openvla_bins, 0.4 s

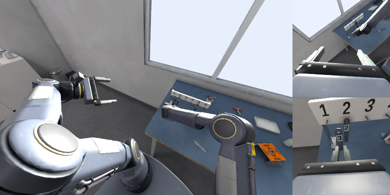R 218 70 791, 41 -8 91, 86 36 -35, 13. L -180 -35 492, 72 -5 69, 35 89 -29, 110. Base. Camera 683, 0 -70 -72

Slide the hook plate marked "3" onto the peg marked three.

169 140 118 128 128 128 21 128 128 128 128 128 128 255 128 128 128
